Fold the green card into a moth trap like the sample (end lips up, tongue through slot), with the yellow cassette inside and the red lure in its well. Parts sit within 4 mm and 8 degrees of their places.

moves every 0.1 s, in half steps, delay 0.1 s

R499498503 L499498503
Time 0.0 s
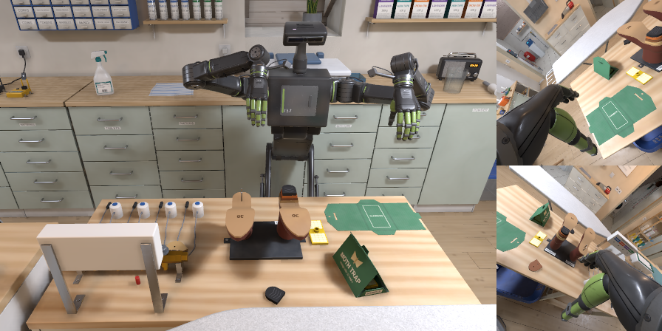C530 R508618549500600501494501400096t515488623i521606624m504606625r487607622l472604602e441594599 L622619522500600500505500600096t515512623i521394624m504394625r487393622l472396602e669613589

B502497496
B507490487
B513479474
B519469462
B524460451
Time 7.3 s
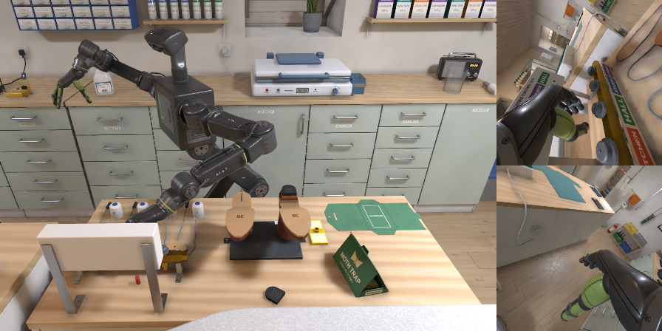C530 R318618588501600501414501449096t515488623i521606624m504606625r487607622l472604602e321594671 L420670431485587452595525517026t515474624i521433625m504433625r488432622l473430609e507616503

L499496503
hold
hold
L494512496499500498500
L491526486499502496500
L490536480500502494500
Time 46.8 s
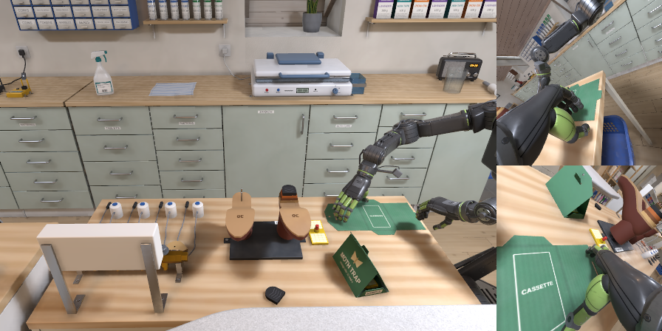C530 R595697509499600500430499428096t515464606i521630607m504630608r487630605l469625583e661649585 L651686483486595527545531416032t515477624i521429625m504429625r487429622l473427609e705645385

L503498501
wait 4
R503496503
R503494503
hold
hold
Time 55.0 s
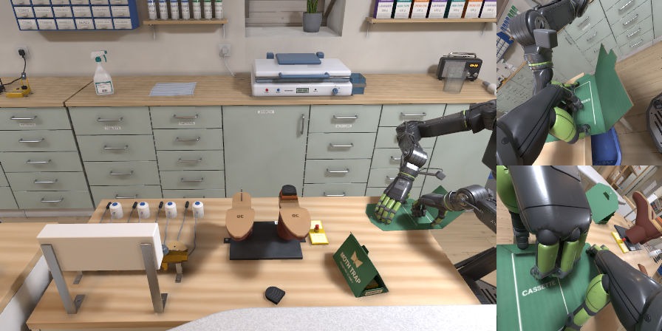C530 R634700510499600499431498427096t515463606i521630607m504630608r487630605l469625583e672657601 L655692495496599511530512405032t516477624i521429625m504429625r487429622l473427609e692657398

R503498503 L509494479487534499500t499498500
R505482502 L511500479489534500500
R504470500 L510506481491530499500t499502500
R503476501t499500500m500501499 L507504489494518500500t499504500
R501488502 L502500495
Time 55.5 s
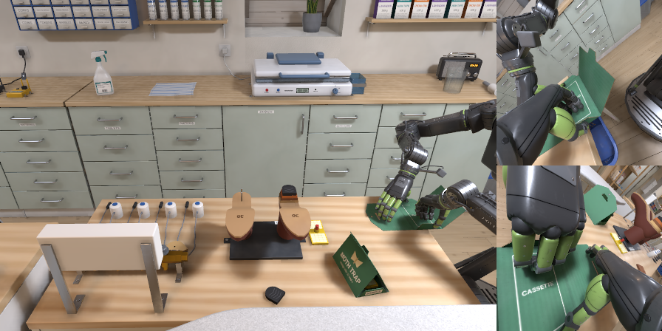C530 R634696510499600499431499428096t517464607i521630607m504629609r487630605l469625583e672656601 L657692490500600502499502400029t516473624i521429625m504429625r487429622l473427609e688653399

hold
L501500502500500500500
hold
L503498501
R503498501t499504504i500494505m500495505r500494505l502496505 L502498499499500498500t500495500i500505500m500505500r500505500l500505500
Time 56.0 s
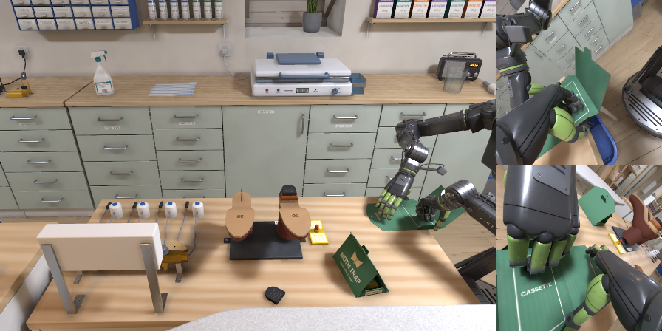C530 R634695510499600499431499428096t516464607i521630607m504630608r487630605l469625583e672656601 L657693489500600500496500400032t515477624i521429625m504429625r487429622l473427609e687653399

R510496509499498503500t499512510i500488510m500489510r500488510l503491510 L499500498498504494500
R515494518495496504500i500488509m500489509r500488510 L497504497498508490500t500495500i500506500m500505500r500505500l500505500
R517494523493496505500t500509507i500488509m500488509r500488509l501490509 L497506497499508485500t500496500i500506500m500505500r500505500l500505500
R517494523493498505500t501506503i500488508m500487508r500487508l500489509 L497504497499508485500t500496500i500506500m500505500r500505500l500505500
R517494523494498507500i500489507m500488507r500487506l500489508 Lt500496500i500506500m500505500r500505500l500505500
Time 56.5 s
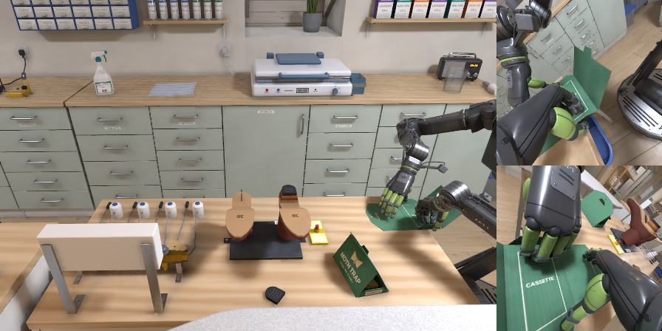C530 R637694514496600495433494426096t515477617i521615619m504616620r487616617l472613596e676656608 L657694488509600499491500400019t515470624i521437626m504436625r487437622l472434609e685653402

R519494523494496507500t500504502i500486505m500487504r500487503l500490507 Lt500496500i500506500m500505500r500505500l500505500
R519494523493496505500t500505503i500486503m500488501r500488501l501490506 Lt500496500i500506500m500505500r500505500l500505500
R517494522493496505500t500508504m500488500r500488500 Lt500496500i500506500m500505500r500505500l500505500
R517494522493496505500t500509504i500488500m500488500r500488500l500492504 Lt500495500i500506500m500505500r500505500l500505500
R519494523493496505500t500511503i500488500m500488500r500488500l500490504 Lt500495500m500505500r500505500l500505500
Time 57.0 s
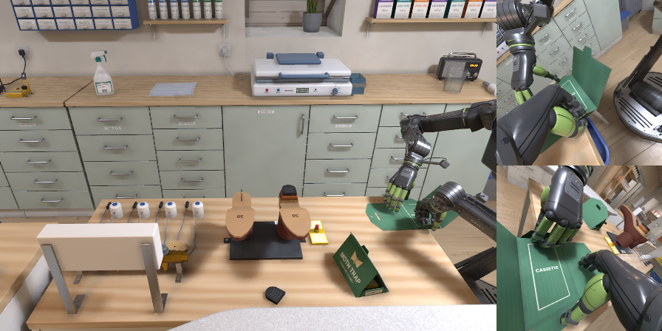C530 R641693519492599490435487425096t515484621i521596625m504598625r487597622l472599605e682655615 L656694488510599499490500401006t515465624i521445626m504443625r487444622l472441609e685653402

R517494523494498507500t500510502i500489500m500488500r500488500l500490503 Lt500495500m500505500r500504500l500504500
R517494522494498507500t500507501i500488500m499488500r500488500l500489502 Lt500493498i500506498m500501499r500506500l500507500
R518494521493496505500t500513500i500488500m499488500r500488500l500488500 Lt501486494i499511496m500502498
R518494521495496504500t500512500i500488500m500488500r500490500l500489500 Lt502480491i499514494m500503497
R517494522495496504500t500511500i500495500m500495500r500495500l500491500 Lr501505498l501501500
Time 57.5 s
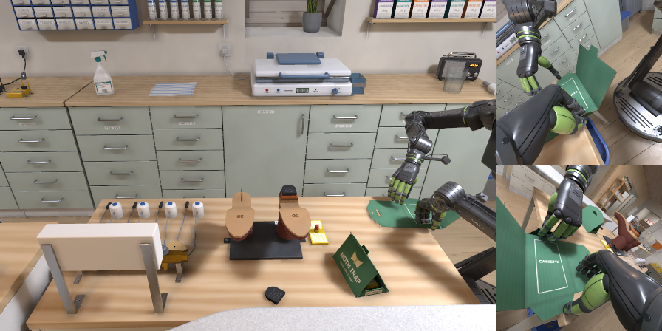C530 R645692525487598483439479424064t515499625i521578626m504578625r488577622l472582610e691653624 L656694488510599499490500401000t515461624i521449626m504448625r487451622l472450609e685653402

R517494523493496505500t500512500i500496500m500496500r500497500 Lt502480492i498514494m500504499
R519494523493496505500t500512500
R518494521494498507500t500512500
R517496522494498507500t500502500i500498500m500498500 Li501516494
R516494520493496505500t500508499i500495499m500497500
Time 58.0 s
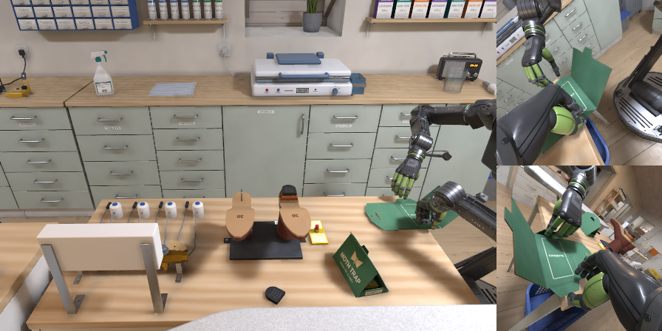C530 R649690531483596477442471424037t515518625i521570626m504571625r488571622l472573610e700649631 L656694488510599499490500401000t515460624i518448626m504450624r487453622l473451609e685653402

R510496511t500503500i500499500m500499500
R505498502t500510498i500498499m500499499
Rt499500500i500503500m500502500 Lt498478491i493511495m501501499
hold
hold
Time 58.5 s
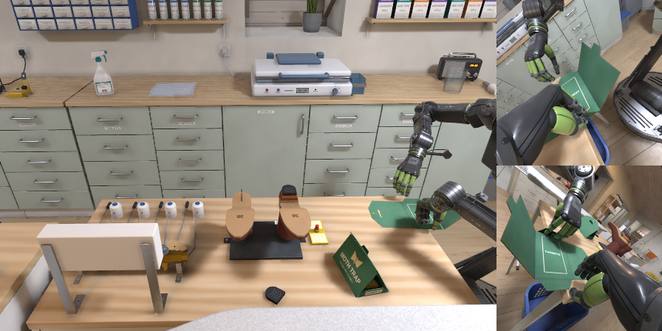C530 R651690533481595474444468423028t515526624i521568625m504570625r488571622l472573610e704646634 L656694488510599499490500401000t517462624i524451625m504450624r487452622l473451609e685653402

hold
hold
Li497515494m500503499r501504498
hold
hold
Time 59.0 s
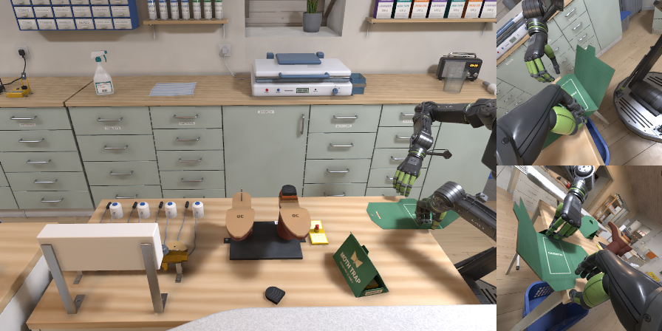C530 R651690533481595474444468423032t515523624i521570625m504570625r488571622l472573610e704646634 L656694488510599499490500401000t515460624i518449626m505450624r487453622l473451609e685653402

hold
R509508497497504503500
R518516496492508507500
R516522496487508511500 L502498499
R508524499483506513500
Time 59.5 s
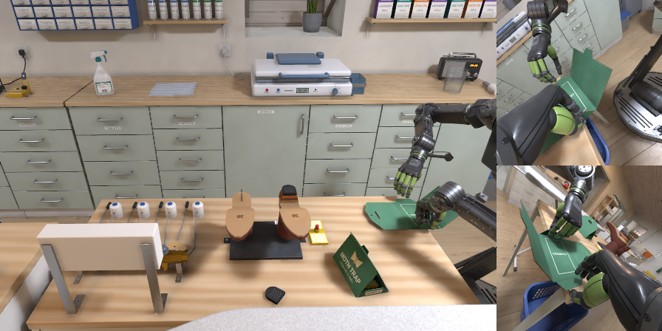C530 R653692533478593472443464426032t515523624i521570625m504570625r488571622l472573610e707648634 L656694488511599499490500401000t514460624i517449626m505450624r488454621l473451609e685653402

R503522497485504512500
R504518494489502510500e520520497
R503510490e507514495
R501502487502498499500e491510493
R499496485513498489500e462496491 Lt503480492r500501499
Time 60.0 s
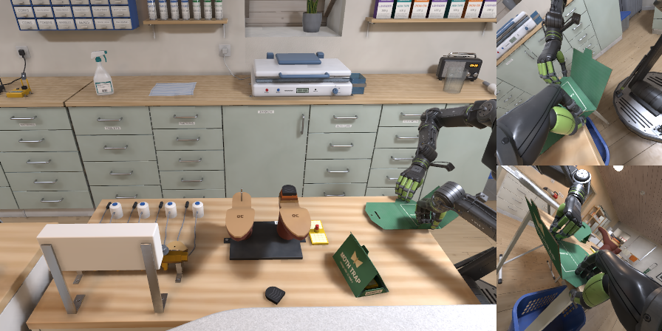C530 R654697531469587463444451432032t515523624i521570625m504570625r488571622l472573610e713655633 L656694488510599499490500401000t514460624i517449626m505450624r488454621l473451609e685653402

R497490486523496481500
R496488489530496478500
R498488488530494478500t501501500
R500486487530492476500
R498488488530492478500 L500498500
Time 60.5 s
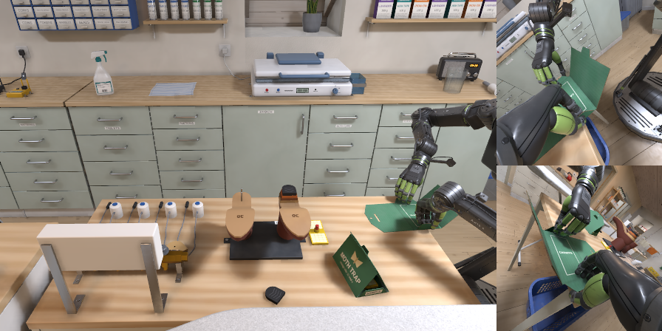C530 R653695528487598483441479422034t514521624i521570625m504570625r488571622l472573610e695651627 L656694488511599499490500401000t514461624i517449625m505450624r487454621l473451609e685653402

R493490486531490480500t501503500 L496498500
R489490483529486481500 L489498500m500502498r501500500
R488490479522484485500t501504500 L485498501
R487488477512484491500i500501501 L483498500
R489490476498482501500t501505499 L485498501
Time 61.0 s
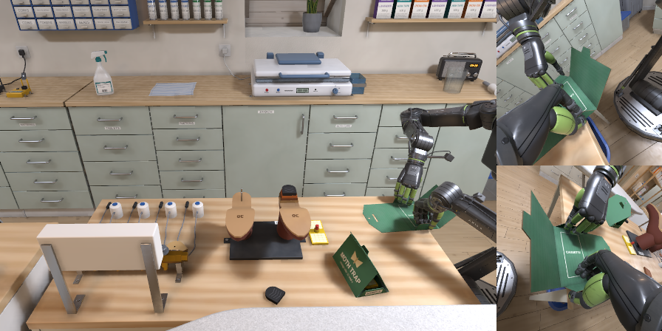C530 R651693526503600506449507414034t515521625i521570625m504570625r488571622l472573610e680648617 L654694488511599499490500401000t514461624i517449625m505450624r488453621l473451609e684653403

R492494477484482508500t501506499 L490498502i503516493m500502499r499499500
R499498479476482511500 L494498502
R503502484474482512500 L498498501r500501499
R503506490477486508500t502505499
R502506493485492506500t502505499
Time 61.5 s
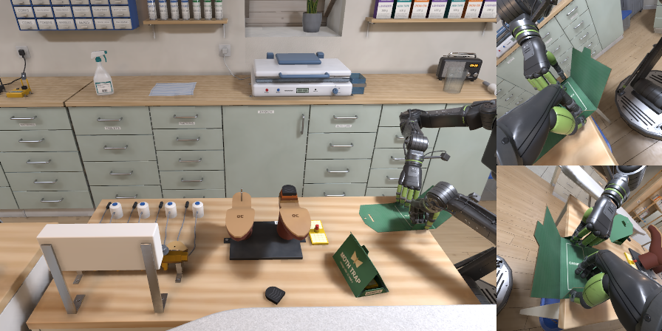C530 R649693519496600492466491406033t515523624i521571626m504571625r488571622l472573610e682650618 L651694488510599499490500401000t514460624i517449625m504450624r488453621l473451609e683653404

R501504497492496503500
R501506497
Rt501507499
hold
R504506499500498500500t500509499i500493499m500495500r500495500l500496500
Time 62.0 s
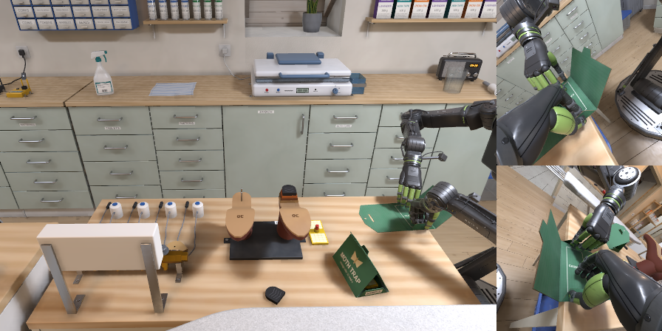C530 R649693519495599487469486406034t516521624i521571626m504571625r488571622l472573610e683650619 L651694488510599499490500401000t514461624i517449625m504450624r488453621l473451609e683653404

R508504504503486497500t500507500
R510504511505474492500t500506500i500494500m500495500r500495500l500495500
R509500518509470490500t500505500i500496500m500495500r500495500l500495500
R507500525511468490500t500504500i500496500m500495500r500495500l500494500
R507504525511468490500t500504500i500495500m500495500r500495500l500494499
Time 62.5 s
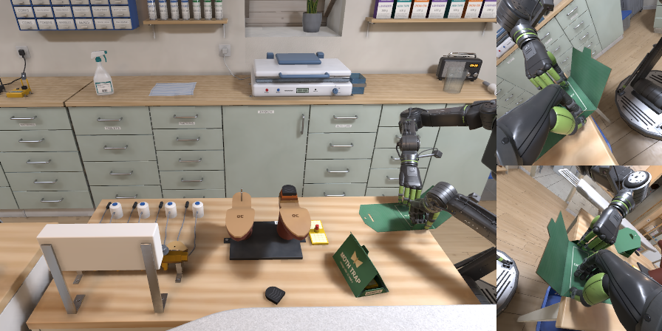C530 R651693521502600491484492402021t515528624i521563626m504564625r488565622l472567610e681648618 L651694488511599499490500401000t514460624i517449625m504450624r488453621l473451609e683653404

R506508521509468490500t500498500i500495500m500495500r500495500l500494499
R502506512508474493500i500495500m500495500r500495500l500494500e482492485
R500504504505480496500i500494500m500495500r500495500
R501504504504488499500i500495500m500495500r500495500l501495500
Ri500495500m500495500r500495500l501495500
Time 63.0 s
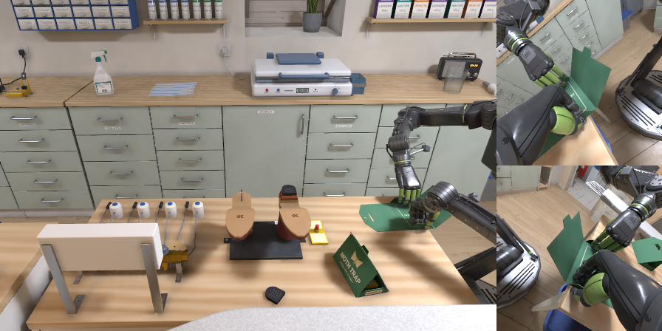C530 R651694526510599500510499401014t515528624i521556626m504557625r488557622l472558609e677646615 L651694488510599499490500401000t514460624i517449625m504450624r488453621l473451609e683653404

Rm500496500r500496500
Rt500506499i500497499m501500500l500498500 Lm500502499r500500501
Rt501513497i500494497m500499499
R501502502t502520495i499491496m500497499
Rt502520493i499491496m500496498r500496500l500496500 Lm500501500r500502499
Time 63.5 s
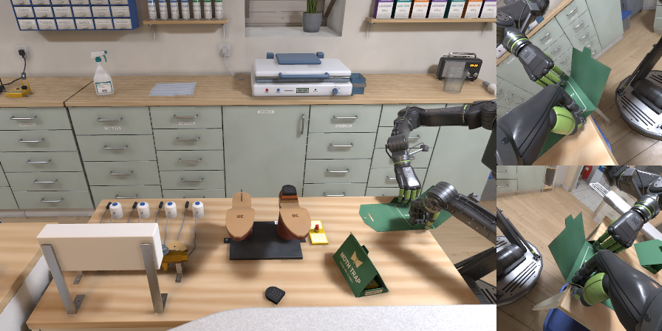C530 R652695526510599501512500401003t515532623i521549624m504552624r487551622l473553609e677646615 L651694488510599499490500401000t514460624i517449625m504450624r488452622l473451609e683653404

Rt502516494
Rt501515495i499488495m500497499r500496500
Ri499487495r501497498
Rt502516494r501496498
Rt502517494i501487494m501497499
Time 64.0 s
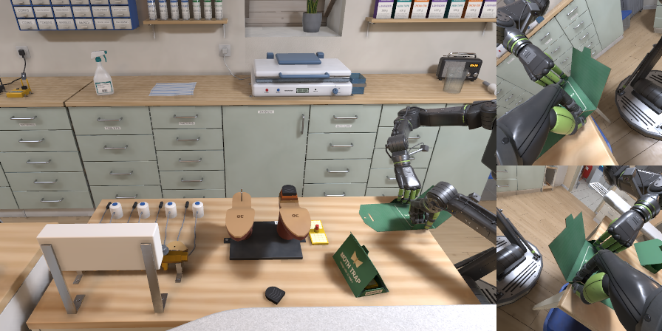C530 R652695526510599501512500401000t515537623i518548625m504549623r487548622l472549609e677646615 L651694488510599499490500401000t514460624i517449625m504450624r487453621l473451609e683653404

Ri502487494r500499499
R502500499500502500500
R510492498500508500500 L501492497500492500500
R522486496500512500500 L507484495500484500500
R550484496499508498500 L537486497499486498500
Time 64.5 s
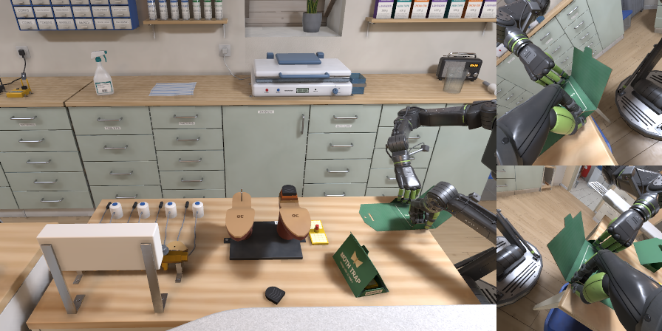C530 R653694526511599501508500400000t516537623i523548625m505548624r487548621l472549609e678645616 L651693488511599499494500400000t514460624i517449625m504449624r487452622l473451609e684652402

R577490501501504497500 L571492501
R594496501501502497500 L591496503499498498500i503515494m500502499r501505498e531494469
R597498502499500496500 L595498503500498496500
R591502503500500496500 L589502503
R578508503500500494500 L575508502500500496500
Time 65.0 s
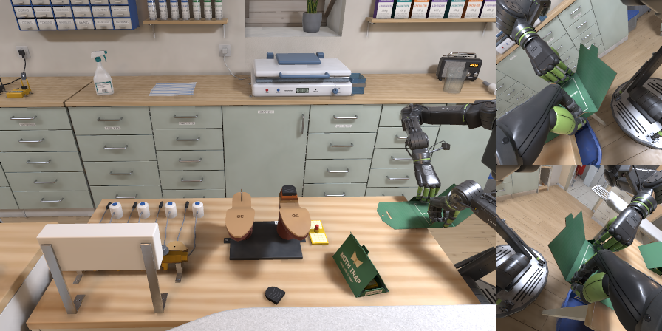C530 R675692526513599500505500400000t516537623i523548625m505549624r487548621l472549609e685645622 L672692488513599500499500400000t514461624i517450625m504449625r486451622l472451609e692652395

R543518501499500492500 L545520500499500492500
R511528500501500491500 L511530500500498489500
R489530500500498489500 L487530500500498489500
R480524499500498489500 L478524499500500489500r502506497l499501500
R477518500501500491500 L476520498500500489500
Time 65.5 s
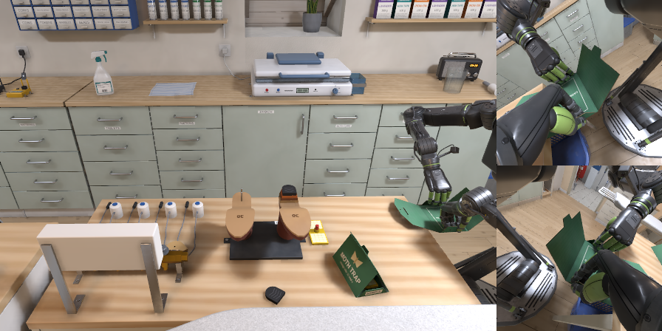C530 R681698526521598501505499400000t516537623i523548625m505548624r488548621l472549609e686649622 L678698488521598500499500400000t514461624i517450625m504449624r486451622l472451609e694655396

R477514500501500491500 L476516498501500491500
R474512499500500494500e488500490 L474512499500498494500
R476508498500500496500 L474508499500498494500
R485504499t499518493i497486493 L485504499
R496496500 L498496501501498502500
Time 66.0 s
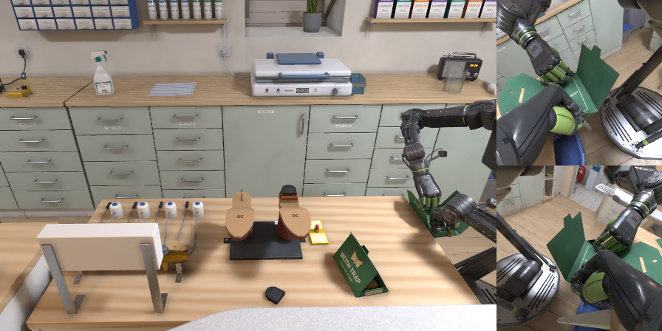C530 R675702526528596501505500400000t516537623i522548625m505548624r487548621l472549609e683650619 L672702488528596500499501400000t514461624i517450625m504449624r487451622l471451610e691657399

R507476502498500507500 L509474501499498509500
R511454500499500515500 L511452500499500515500
R498444501501500519500 L497444499499500520500
R476448498501500519500 L476448498498498518500i503514494l502501499
R439470497500500511500 L438468500500498511500
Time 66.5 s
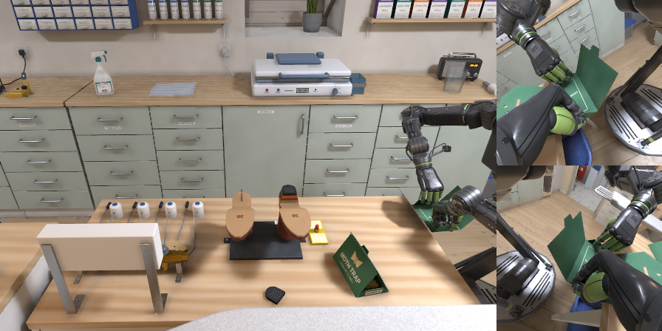C530 R674693526517599501505500400000t515537623i519548625m505549624r487548621l472549609e683645621 L671693488516599500499500400000t514461624i517450625m504449624r487451622l471451609e690652396

R409492497500500504500 L408488498500500504500i500511496r501506497
R394500497499500503500 L394500497501500502500i495504498
R394500497500500504500 L394500497501500504500e458492537
R405500497 L405500497500500504500i498509496
R418502496e470496466 L418502498
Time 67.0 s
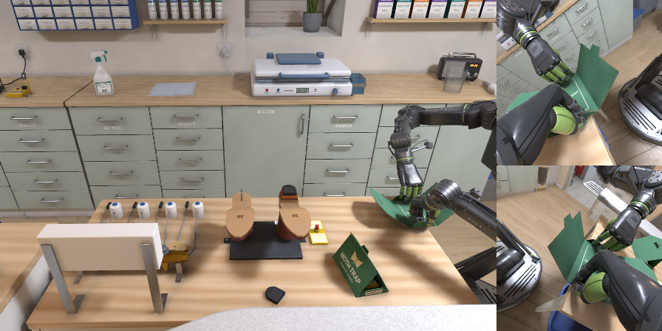C530 R650691526512599501505500400000t515537623i519548624m505549624r487549621l472549609e676645615 L647691487512599500499500400000t517461624i522450626m504449624r487452622l473452609e682651403

R444510497499502503500 L444510497
R470514498 L470514498
R489510500501500502500 L489508500
Lt500480492r502506497
Rm500498500r500499500l500499499 L503498501501500502500
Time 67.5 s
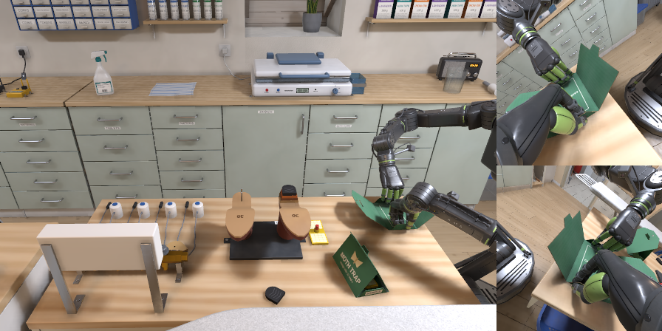C530 R636694525511599500505500400000t515537623i519548624m505549624r487549621l472549609e671645608 L633693487511599499499500400000t517461624i522450625m504449624r487452622l473452609e676651410

hold
B501500500
B508500500
Lt499480492r502507496 B519500500
B525500500
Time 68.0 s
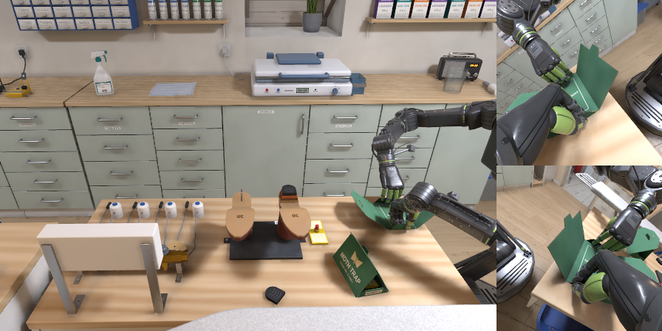C530 R635693525510599501505500400000t515537623i519548624m505549624r487549622l472549609e668645608 L632693487510599500499500400000t516461624i522450625m504450624r487452622l473452609e673651410

B522500500
B511500500
hold
Rt501518493r501498500l500501501
L506496500
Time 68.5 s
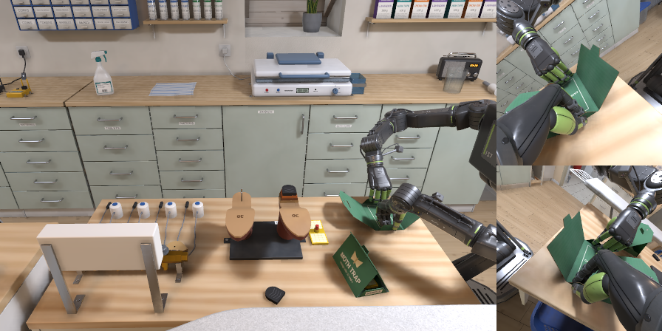C530 R626694525511599501505500400000t515537623i519547624m505548624r487549622l472549609e662645609 L623694487511599500499500400000t516462624i522450625m504450624r488452621l473452609e667651409

hold
Rm500498498r500498499l501498499
hold
hold
hold
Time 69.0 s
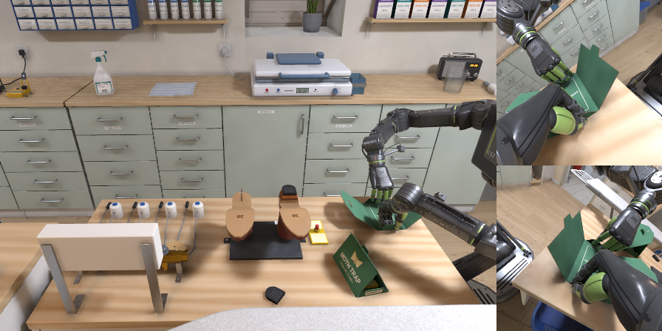C530 R627694525511599501505500400000t515537623i519547624m505549624r487548622l473549609e662645608 L623694487511599500499500400000t516462624i522450625m504450624r488452621l473452609e667651410

Rt502518493m500498499l499500500
Rt501514495i500488495 Lt499484494i499506498m500501500r500504497
R500500500t500505499i500496499m500499500r500499500l501500500 L500500500t500495498i500502499m500501500r500502499
R502502499t500499500i500501500m500501500r500501500l501501500 L502502499t500501500i500499500m500499500r500499500l500499500
Rt500497500i499506501m500503500r500504500l500503500 Lt500503500i500497501m500497500r501497500l500497500
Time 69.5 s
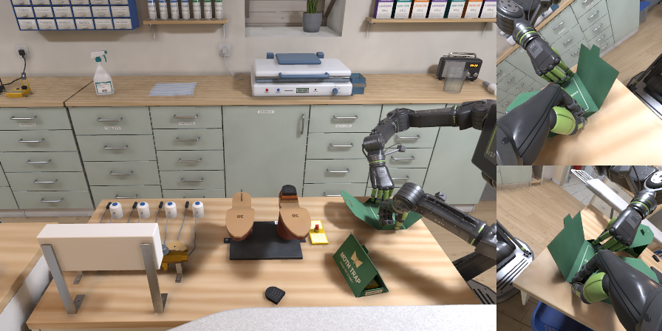C530 R627694525511599501505500400000t515535624i520548625m505549624r487548622l473549609e662645608 L624693487511599500499500400000t516463625i522450625m504450625r488452621l473452609e667651410

R503494501t500496499i499504499m500506500r500502499l499505500 L503494501t500504500i500493502m500494500r500496500l500495500
R503474501t500486500i499519500m500517501r500517500l499521501 L503472501t500515500i501478500m500483501r500482501l499478501
R501456504t500488501i500516500r500515500l500518500 L500452500t499526499i499471499m500473501r500471501l499471501
R501452519497500503500t500495501i502513501m500511501r501511500 L487444499500490500500t499527500i499467499m500470501r500469500l498469501
R499460539495500508500r500507500l501505499 L471448498498478501500t499517499i499480499m500480500l499479499
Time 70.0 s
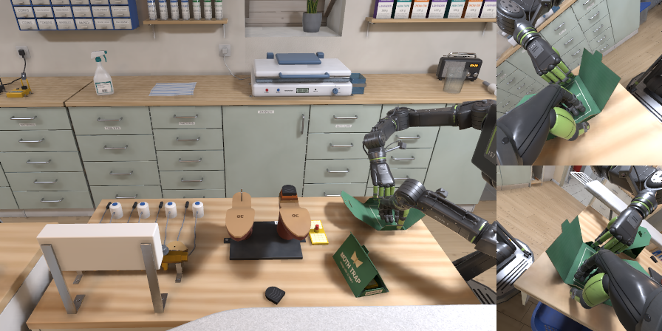C530 R627688526511599500505500400028t515523624i519566625m505565625r487564622l472568609e662642610 L623687486511599500500500400041t516483625i522426626m504427626r488428622l472427610e666648409

R501474559493502511500m499502500r500504500l500502500 L458456496499470503500r500489499l501489499
R508488567490502512500 L452466497499464503500t500501500l501496499
R530498557488502513500 L450470497496462501500
R554500542490502512500 L450470497497462503500l500499500
R570502523491500510500e567488554 L449470495499464503500
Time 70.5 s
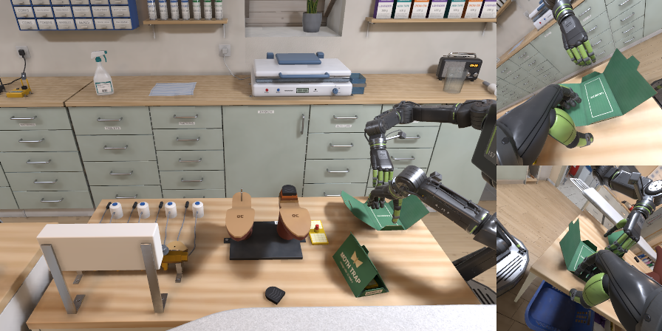C530 R629684539500600493504493400028t515525624i521568626m504568625r487569622l473571609e674641622 L612678486510600501527498404067t515494624i521412626m504413625r488412621l472410609e664644410

R576504508492500507500 L449472494499464503500
R575506502491502505500 L449474495499464503500
R575504502491502505500 L451480495497462503500
R578504503492500507500 L451486495497462503500e486480514
R575504502492500507500 L449488495499464503500e485478516
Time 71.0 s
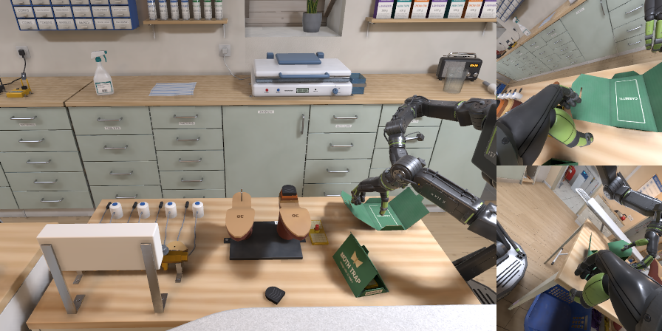C530 R651685542492598484504484401028t515525624i521568626m504568625r487569622l473571609e695637636 L596671485507600502562497422067t515494625i521412626m504413625r488412621l472410609e659638414

R569506502494500507500 L449496495499464503500e486488520
R558504502493500505500 L451504495497464503500
R534502500 L451512495497462503500
L449512495499462503500
R502498499 L449514495499464503500
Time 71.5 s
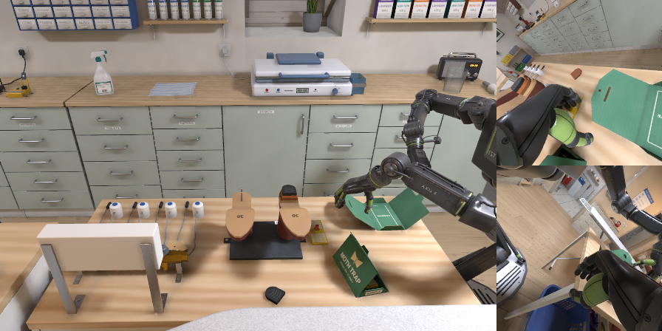C530 R665686543487597478504479402028t515525624i521568626m504568625r487569622l473571609e704633640 L581672484504600502586497448067t515494625i521412626m504413625r488412621l472410609e655636421

L449516495497464503500
L451518495497462503500
L451518495499462503500
L451520495497464503500
L452522497497464503500
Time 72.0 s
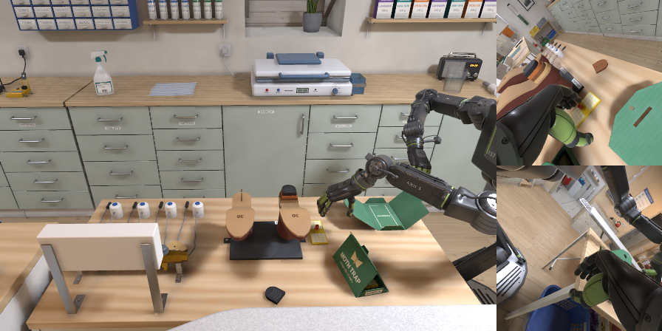C530 R665686543487597478504479402028t515525624i521568626m504568625r487569622l473571609e705633640 L568676483502600501598498478067t515494625i521412626m504413625r488412621l472410609e651636430

L454526496499466503500
L458530496499472503500
L473536497499484503500
L489538498499494503500
L497526497
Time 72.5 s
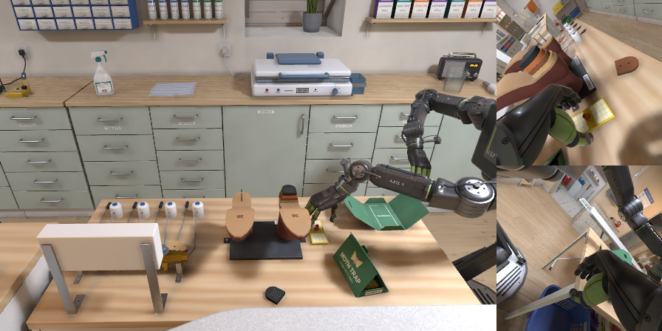C530 R664686543487597478504479402028t515525624i521568626m504568625r487569622l473571609e705633640 L556685482501600500600499505067t515494625i521412626m504413625r488412621l472410609e648636447

hold
hold
hold
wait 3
L503496497
hold
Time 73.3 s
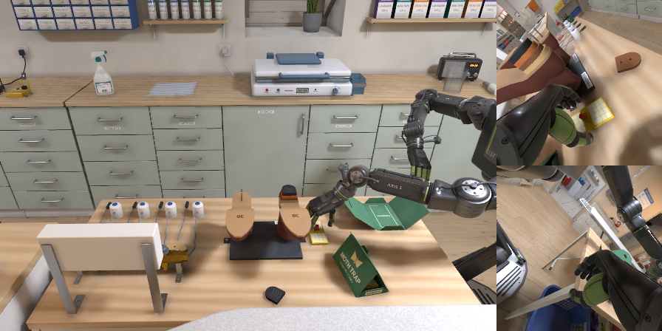C530 R664686543487597478504479402028t515525624i521568626m504568625r487569622l473571609e704633640 L555688482500600500600500506067t515494625i521412626m504413625r488412621l472410609e648637448

hold
L501498497
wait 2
L501500497501502502500
L500504494
L500508494499500503500
